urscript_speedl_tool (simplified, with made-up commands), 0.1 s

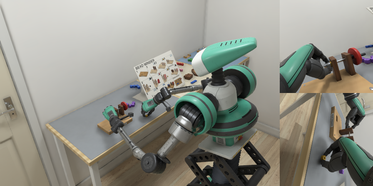R -17 956 1373, -18 89 42, -93 -2 -36, 4, tips 15 33 124, 15 61 126, 6 43 72, -10 40 64, -21 39 57. L -233 894 1336, -7 62 78, 49 70 -51, 3, tips 16 -33 124, 16 -58 126, 7 -45 63, -10 -43 55, -22 -42 51. Base. Camera 1773, -3 50 87, 100 6 0

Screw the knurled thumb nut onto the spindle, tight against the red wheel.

right: speedl(in_tool([0.000, 0.000, 0.000, 0.00, 0.00, 0.00]), a=5)
right: rq_move(255)
right: set_thumb([0.000, 0.000, 0.000])
right: set_index([0.000, 0.000, 0.000])
right: set_middle([0.000, 0.001, -0.012])
right: set_ring([0.000, 0.000, -0.011])
right: set_little([0.000, 0.000, 0.000])
left: speedl(in_tool([0.000, 0.000, 0.000, 0.00, 0.00, 0.00]), a=5)
left: rq_move(255)
left: set_thumb([0.000, 0.000, 0.000])
left: set_index([0.000, 0.000, 0.000])
left: set_middle([0.000, 0.000, 0.000])
left: set_ring([0.000, 0.000, 0.000])
left: set_little([0.000, 0.000, 0.000])
set_base([0.000, 0.000, 0.00])
